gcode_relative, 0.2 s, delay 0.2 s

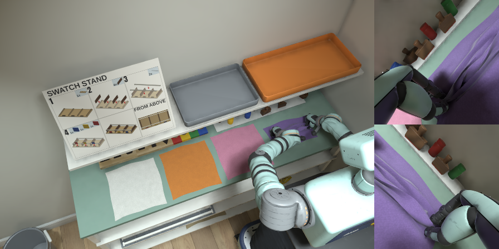R 471 -277 12, 3 0 -100, 100 0 3, 2, tips 12 29 104, 18 39 104, 4 47 105. L 465 -88 12, 2 0 -100, -100 0 -2, 3, tips 12 -30 104, 18 -42 105, 3 -48 105. Base. Camera -151 553 1449, 51 -15 -85, -34 -94 -4

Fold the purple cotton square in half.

T1 G91 G1 X-0.7 Y0.1 Z0.5 A0.0 B0.0 C0.0 S70.5
T1 M100 (thumb) 1.1 -24.9 -2.9
T1 M100 (index) -1.4 30.4 -3.1
T1 M100 (middle) 0.9 26.2 -1.6
T2 G91 G1 X-0.7 Y0.0 Z0.4 A0.0 B0.0 C0.0 S73.1
T2 M100 (thumb) 0.0 26.7 -1.8
T2 M100 (index) -0.9 -29.0 -2.7
T2 M100 (middle) 0.0 -23.8 -0.4
